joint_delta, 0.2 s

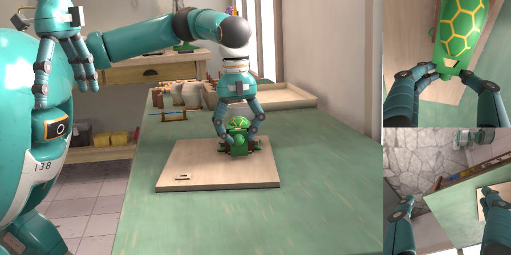R joints 156 96 -88 126 -53 102 154, 357 -256 1019, 0 0 -100, 0 100 0, 126, tips 0 -75 146, 12 74 147, -12 74 147. L joints 127 52 -87 85 -77 85 81, 570 95 849, -1 0 -100, 93 36 -1, 32, tips 0 26 145, 12 -25 146, -12 -21 146. Torso joints 333. Base. Camera 779 -933 1122, -29 93 -23, 96 28 -8

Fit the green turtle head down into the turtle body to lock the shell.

L509502505497506511498485t500485495i500513496m500511497
